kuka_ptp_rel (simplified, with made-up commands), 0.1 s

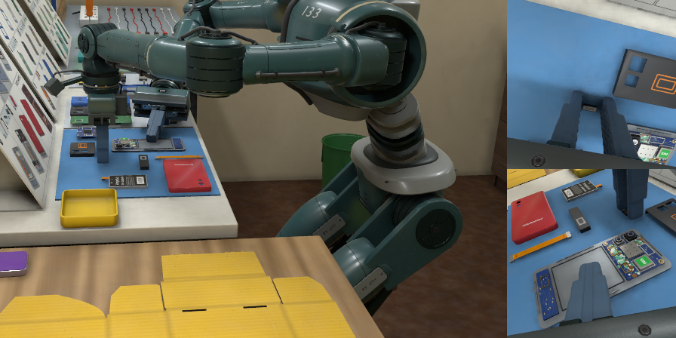R joints 79 51 -102 122 -108 13 0, 409 -6 18, 26 86 -44, 96 -28 1, 0. L joints 92 24 -94 84 -88 87 -120, 505 85 12, 0 -1 -100, -1 -100 1, 21. Torso joints 253. Base. Camera 507 1454 487, -19 -92 -34, -98 19 5

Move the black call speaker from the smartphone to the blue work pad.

L: PTP_REL {A1 -0.09, A2 -0.02, A3 -0.04, A4 -0.03, A5 -0.07, A6 -0.09, A7 -0.01}
L: GRIP(21.4)
